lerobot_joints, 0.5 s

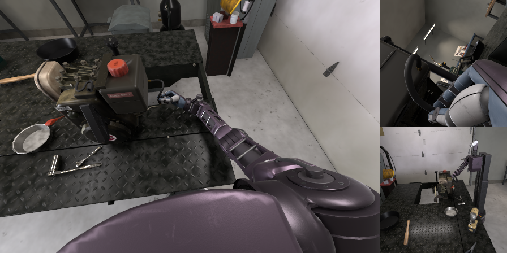R joints 33 10 -29 47 143 -65 -15, 534 27 139, -32 87 37, 94 34 2, 0, tips 14 30 106, 14 46 106, 5 38 53, -9 36 47, -18 35 43. Torso joints 715. Base. Head -12 60. Camera 114 -16 594, 49 -10 -87, -21 -98 0
{"j1.pos": 33.2, "j2.pos": 9.9, "j3.pos": -29.4, "j4.pos": 46.5, "j5.pos": 143.1, "j6.pos": -65.4, "j7.pos": -15.0, "grip.pos": 0, "thumb_x.pos": 13.7, "thumb_y.pos": 30.3, "thumb_z.pos": 105.7, "index_x.pos": 14.1, "index_y.pos": 45.9, "index_z.pos": 106.3, "middle_x.pos": 5.3, "middle_y.pos": 37.7, "middle_z.pos": 52.7, "ring_x.pos": -8.5, "ring_y.pos": 35.8, "ring_z.pos": 47.0, "little_x.pos": -18.1, "little_y.pos": 34.8, "little_z.pos": 43.1, "t1.pos": 714.6, "forward.pos": 0.0, "left.pos": 0.0, "turn_left.pos": 0.0, "pan.pos": -12.1, "tilt.pos": 60.2}

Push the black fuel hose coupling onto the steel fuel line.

{"j1.pos": 33.4, "j2.pos": 10.8, "j3.pos": -30.7, "j4.pos": 46.1, "j5.pos": 141.0, "j6.pos": -64.2, "j7.pos": -14.4, "grip.pos": 0, "thumb_x.pos": 17.3, "thumb_y.pos": 68.9, "thumb_z.pos": 83.7, "index_x.pos": 21.6, "index_y.pos": 9.7, "index_z.pos": 82.2, "middle_x.pos": 5.3, "middle_y.pos": 37.2, "middle_z.pos": 53.1, "ring_x.pos": -8.6, "ring_y.pos": 36.0, "ring_z.pos": 46.7, "little_x.pos": -17.6, "little_y.pos": 34.0, "little_z.pos": 43.8, "t1.pos": 713.8, "forward.pos": 0.0, "left.pos": 0.0, "turn_left.pos": 0.0, "pan.pos": -12.1, "tilt.pos": 60.2}
